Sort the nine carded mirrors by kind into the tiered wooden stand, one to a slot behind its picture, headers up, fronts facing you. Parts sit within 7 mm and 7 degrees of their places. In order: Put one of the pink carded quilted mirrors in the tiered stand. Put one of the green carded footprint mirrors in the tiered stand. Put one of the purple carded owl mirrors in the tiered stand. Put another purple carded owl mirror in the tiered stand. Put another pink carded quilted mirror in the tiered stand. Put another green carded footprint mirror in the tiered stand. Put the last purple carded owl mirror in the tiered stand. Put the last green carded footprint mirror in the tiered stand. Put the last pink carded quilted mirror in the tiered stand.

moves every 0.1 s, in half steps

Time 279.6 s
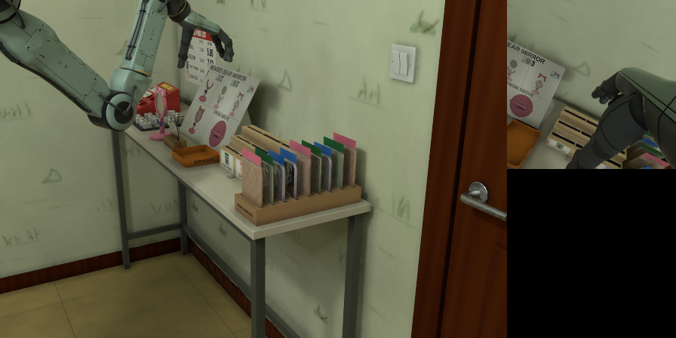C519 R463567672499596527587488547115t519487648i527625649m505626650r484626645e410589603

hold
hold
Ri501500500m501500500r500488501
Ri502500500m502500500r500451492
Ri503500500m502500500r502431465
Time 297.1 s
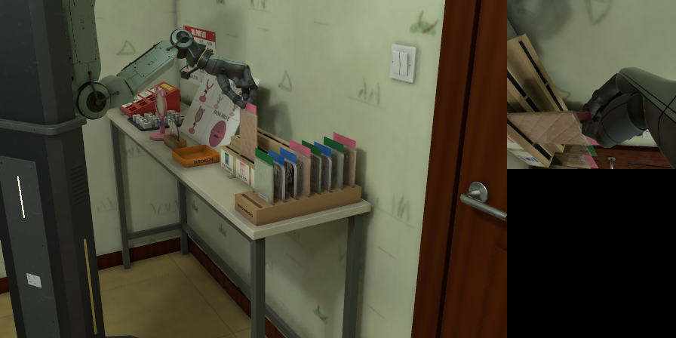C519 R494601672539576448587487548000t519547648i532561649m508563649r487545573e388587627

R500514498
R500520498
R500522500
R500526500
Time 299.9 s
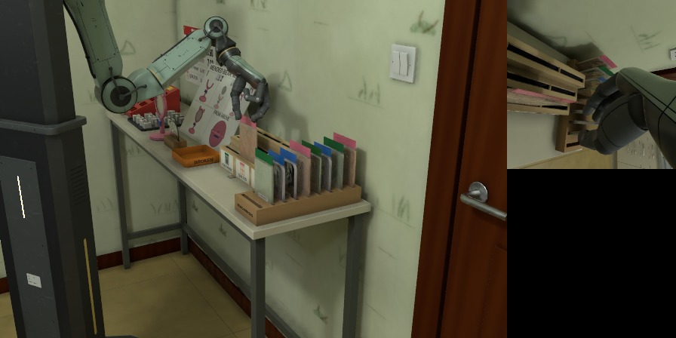C519 R496605647482590459598513484026t520533649i531578650m508579650r487549580e406585637

R523520434540558511500
R521516440542554505500
R519514446544554499500
R517512450544554495500
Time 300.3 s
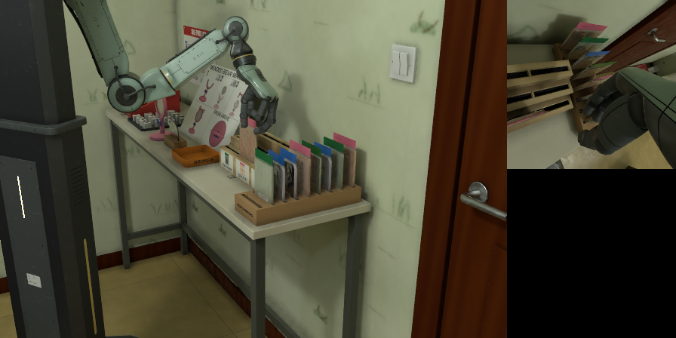C519 R500609636470595502583528452026t520533649i531578650m508579650r487549580e414584633

R515508454542554491500
R513504456540556487500
R511502458534558485500
R509500458530560483500
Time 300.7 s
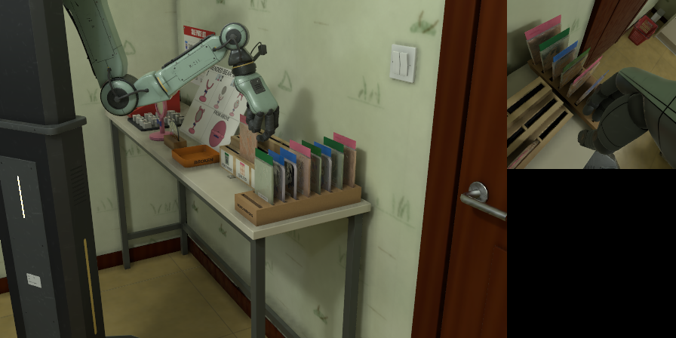C519 R504610628488591540560538430026t520533649i531578650m508579650r487549580e412584627

R505496460526562484500
R503492462520564482500
R503490462514566482500
R501488462510568484500
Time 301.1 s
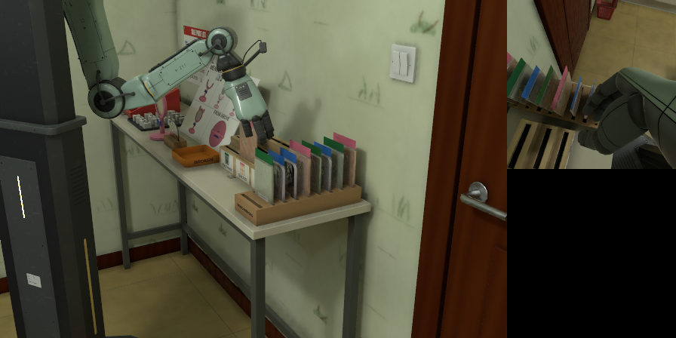C519 R507608619524583550526544414026t520533649i531578650m508579650r487549580e405586625

R499488462504568484500
R499492460498568486500
R499494460494570488500
R497498462490570490500
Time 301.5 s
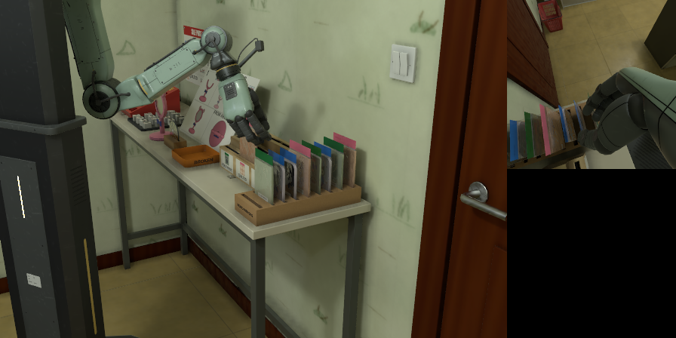C519 R507606610554580528483542411026t520533649i531578650m508579650r487549580e401587626

R497504466486568492500
R497508468484568494500
R497512470482566496500
R500518474480562496500
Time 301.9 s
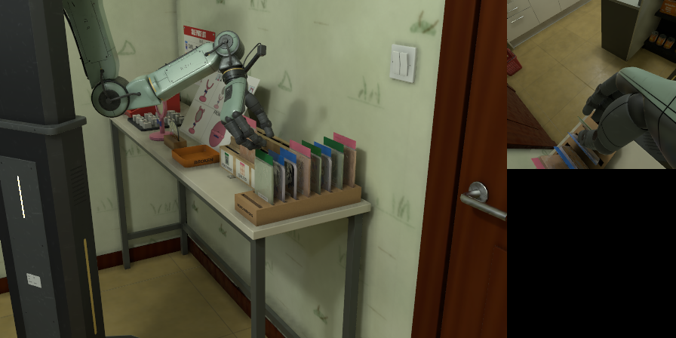C519 R507607601562578488443533425026t520533649i531578650m508579650r487549580e406586628

R500522480482550498500
R500522488488536500500
R500514494494518502500
R498504498498506502500
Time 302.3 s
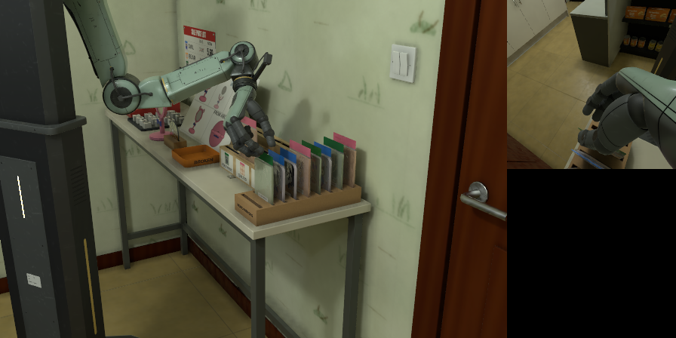C519 R507611597557576468427528437026t520533649i531578650m508579650r487549580e412584630

hold
hold
Rt499492499i496494500m497493500
R502500500i497487496m498488495
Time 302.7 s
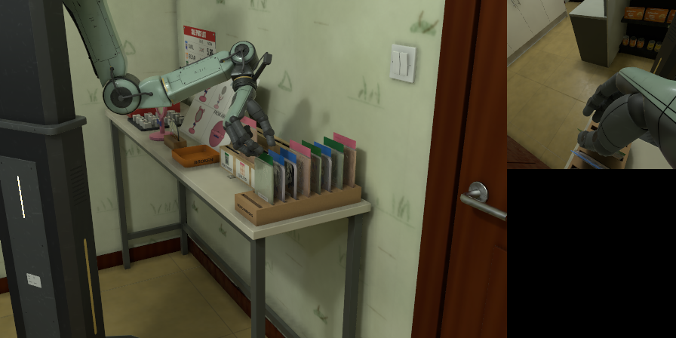C519 R507611597556576468427528438026t519529649i528575650m506575650r487549580e413584630

Rt499494500i498487496m499488495
Ri499487495m500488494
Ri499488494m500489493
Ri499488494m500489493
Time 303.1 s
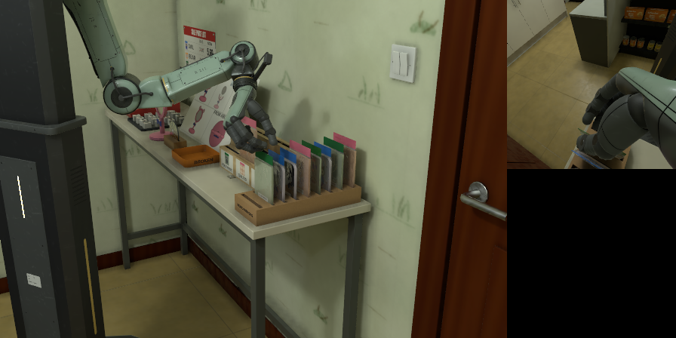C519 R507611597556576468427528438013t519525649i527557642m506558641r487549580e413584630

Ri500491495m501492494
hold
hold
hold
hold
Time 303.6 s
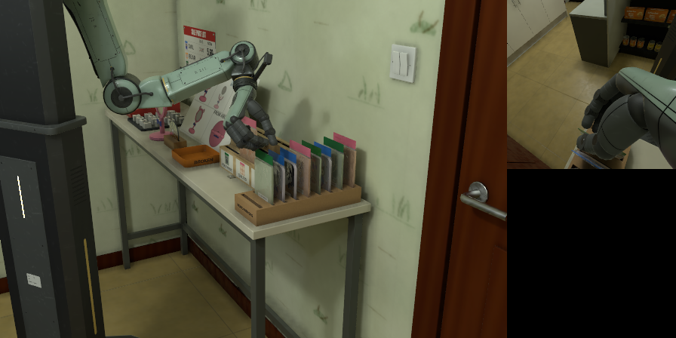C519 R507611597556576468427528437006t518526649i527550639m507553636r487549580e413584630

R500524498
R500546494500502498500
R502546494
R504536496
